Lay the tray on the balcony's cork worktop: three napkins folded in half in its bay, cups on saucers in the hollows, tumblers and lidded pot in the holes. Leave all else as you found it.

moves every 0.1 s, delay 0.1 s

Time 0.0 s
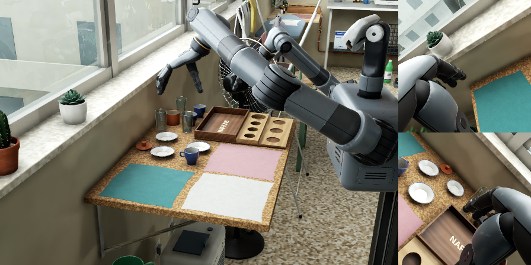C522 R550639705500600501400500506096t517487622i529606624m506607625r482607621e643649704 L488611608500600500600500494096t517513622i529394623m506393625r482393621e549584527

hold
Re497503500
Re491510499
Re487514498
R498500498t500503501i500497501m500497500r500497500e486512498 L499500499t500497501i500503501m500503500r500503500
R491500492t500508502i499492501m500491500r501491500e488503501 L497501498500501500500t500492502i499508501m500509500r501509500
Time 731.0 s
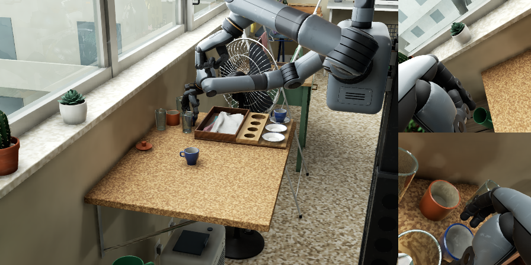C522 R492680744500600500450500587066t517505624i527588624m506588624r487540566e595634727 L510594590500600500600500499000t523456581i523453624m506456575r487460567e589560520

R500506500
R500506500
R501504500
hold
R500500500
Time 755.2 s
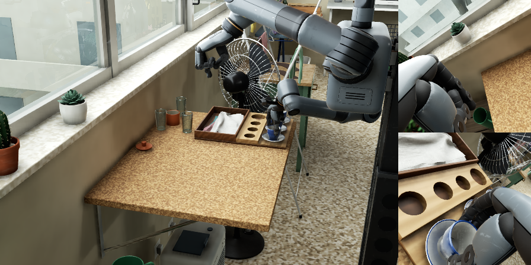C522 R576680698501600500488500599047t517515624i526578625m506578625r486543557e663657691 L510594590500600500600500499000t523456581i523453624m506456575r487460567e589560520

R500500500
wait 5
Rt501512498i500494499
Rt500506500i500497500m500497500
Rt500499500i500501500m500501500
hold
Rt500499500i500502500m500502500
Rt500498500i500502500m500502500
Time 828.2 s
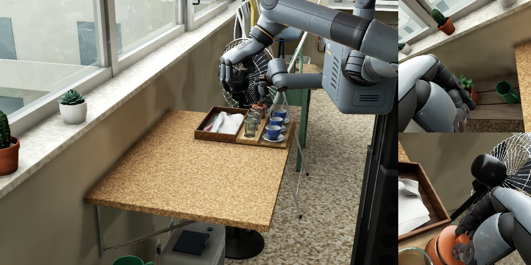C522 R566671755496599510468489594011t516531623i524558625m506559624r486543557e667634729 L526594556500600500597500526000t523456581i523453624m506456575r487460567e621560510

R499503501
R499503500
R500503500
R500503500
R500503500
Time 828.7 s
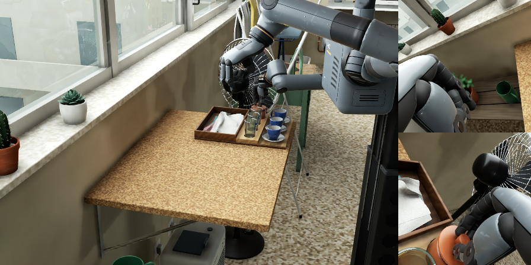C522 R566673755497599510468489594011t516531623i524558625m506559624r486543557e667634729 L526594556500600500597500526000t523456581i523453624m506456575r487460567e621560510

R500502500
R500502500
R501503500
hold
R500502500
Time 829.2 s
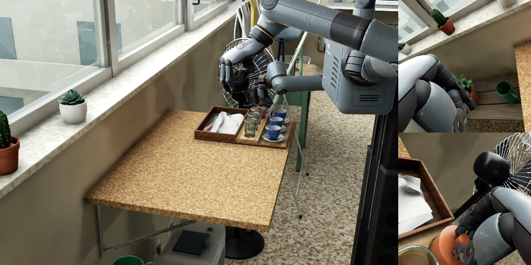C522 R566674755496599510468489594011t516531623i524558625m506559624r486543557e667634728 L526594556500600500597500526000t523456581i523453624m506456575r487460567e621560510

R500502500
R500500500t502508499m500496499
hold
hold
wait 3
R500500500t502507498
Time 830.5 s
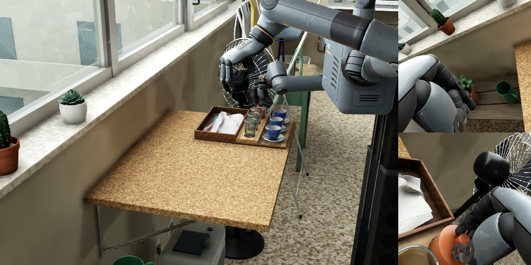C522 R566674755497599510468489594014t517530623i525560625m506561625r486543557e667634728 L526594556500600500597500526000t523456581i523453624m506456575r487460567e621560510

Rt500496500i500504500m500504500
Rt500491500i501512500m500511500r500498504
Rr500499505
Rt500495500r500499505
Rr500499506
R500499500
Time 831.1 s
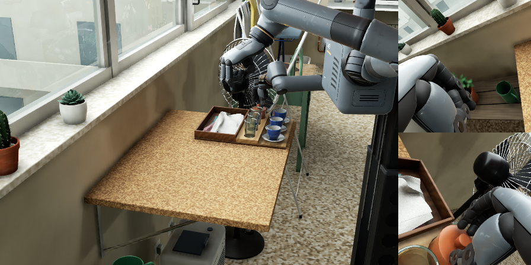C522 R566674755496599510468489594034t517521623i526572625m506572625r487542562e667634728 L526594556500600500597500526000t523456581i523453624m506456575r487460567e621560510

R500495500501500500500r500499504
R500489500
R499483500
R497479500
R494479502
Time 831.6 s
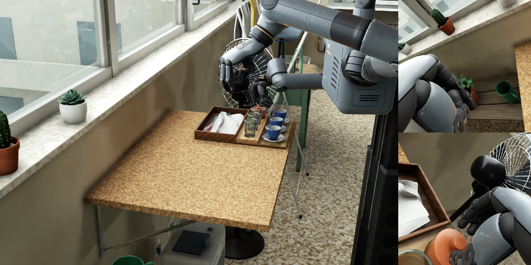C522 R566668755496599511468488594035t517521623i526572625m506572625r487540566e666634729 L526594556500600500597500526000t523456581i523453624m506456575r487460567e621560510

R491483502
R491488502
R493492501
R496495500e495499505
hold
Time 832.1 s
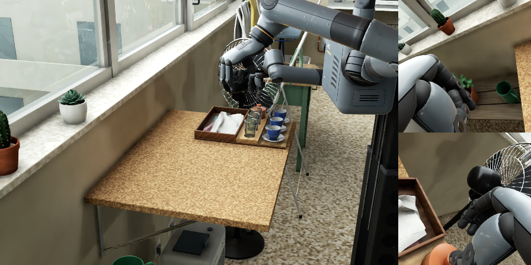C522 R562661756496599511468488594035t517521623i526572625m506572625r487540566e660635732 L526594556500600500597500526000t523456581i523453624m506456575r487460567e621560510

hold
hold
hold
Re498513487
Re494524474
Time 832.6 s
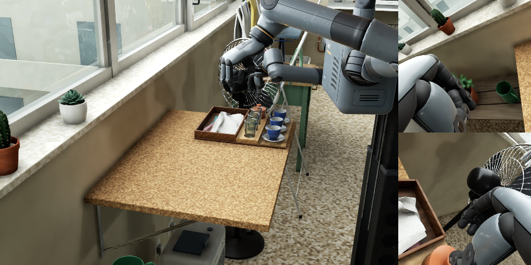C522 R562661755496599511468488594035t517521623i526572625m506572625r487540566e660637730 L526594556500600500597500526000t523456581i523453624m506456575r487460567e621560510

Re491527469
R499500500e489526467
R499500500e487524466
Re486521466
R499500500500500501500e485519465
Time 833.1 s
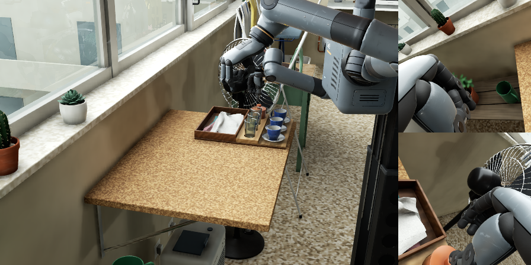C522 R562661755497599511468488594035t517521623i526572625m506572625r487540566e654651712 L526594556500600500597500526000t523456581i523453624m506456575r487460567e621560510

R498496498501500500500t500495500i500505500m500505500e483515474
R494489494t500490500i501510500m500510500e482509492
R490480489502499498500t500485500i501515500m500515500
R486473483503498496500t500482500i502517500m500517500
R485472477504498495500t500481500i502518500m500518500e466505509
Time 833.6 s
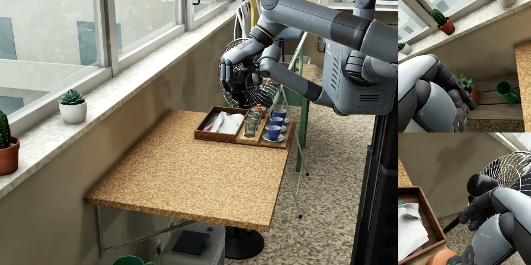C522 R558653751499599514467486593063t517507624i527587625m506587625r487540566e643656709 L526594556500600500597500526000t523456581i523453624m506456575r487460567e621560510

R488477472504497496500t500482499i501514500m500518500e467507494
R491481468504497496500t500486498i501510499m500514499e471509482
R493483465505497496500i501507498m500509499e475506485
R494485463505497497500
R496487462505497497500i500504499e481504483
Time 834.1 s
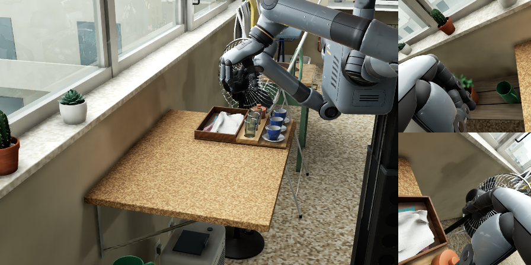C522 R554643733504597523461480590096t517487622i529604624m506607624r487540566e629659704 L526594556500600500597500526000t523456581i523453624m506456575r487460567e621560510

R498489460504497496500e482505466
R499491456504496496500e487504458
R501493455505496497500e495501460
R503495457504497497500e499500465
R504497464503498497500e502498472
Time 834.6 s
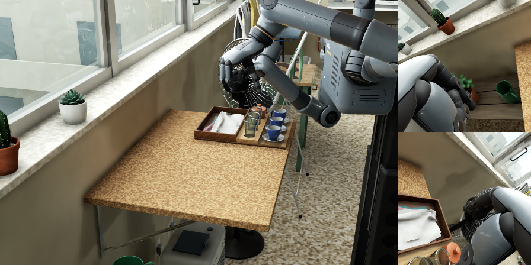C522 R554638711508594532454475585096t517487622i529607623m506607624r487540566e624660685 L526594556500600500597500526000t523456581i523453624m506456575r487460567e621560510

R504499474502499498500e504498480
R503500484501499499500e504499488
R501501493
hold
hold
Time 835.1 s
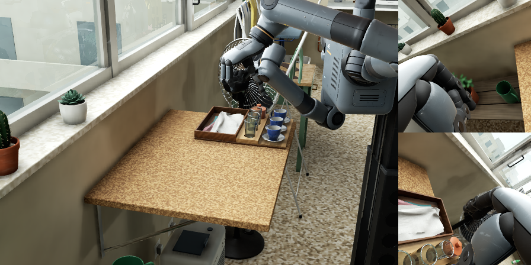C522 R555638703510593535453474584096t517487622i529607623m506607624r487540566e625660679 L526594556500600500597500526000t523456581i523453624m506456575r487460567e621560510

hold
Lt500500501i500498501
Lt500501514i501485504m500500509r500501503
Lt497516536i503470505m500488532r500500521
Lt494544541i504453501m500459546r499476547
Lt494554527i504456497m500445539r496442550
Lt497539509m500453518r495440532
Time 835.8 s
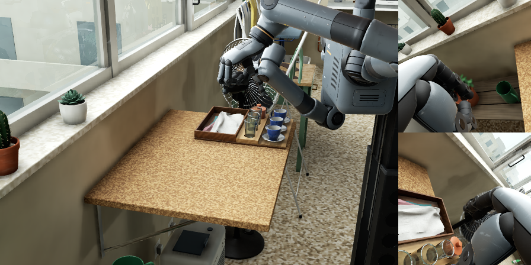C522 R555638703510593534453474584096t517487622i529607623m506607624r487540566e625660679 L526594556500600500597500526039t519480621i527415628m506435616r487453602e621560510

Lt499520498i501486496m500472503r496458509
Lt500508498m500486499r498480498
Lr499490498
Lm500497500
hold
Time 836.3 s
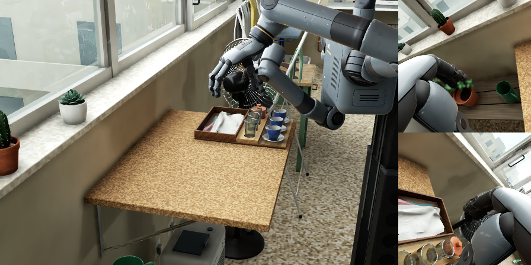C522 R555638703510593534453474584096t517487622i529607623m506607624r487540566e625660679 L526594556500600500597500526096t517512622i529397625m506393624r482394621e621560510

hold
hold
hold
hold
hold
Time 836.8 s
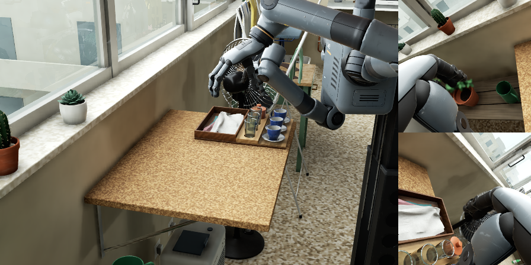C522 R555638703510593534453474584096t517487622i529607623m506607624r487540566e625660679 L526594556500600500597500526096t517513622i529397625m506393625r482393621e621560510

hold
hold
hold
hold
hold
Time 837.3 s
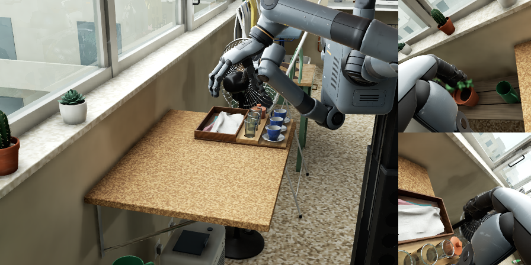C522 R555638703510593534453474584096t517487622i529607623m506607624r487540566e625660679 L526594556500600500597500526096t517513622i529397625m506393625r482393621e621560510

done
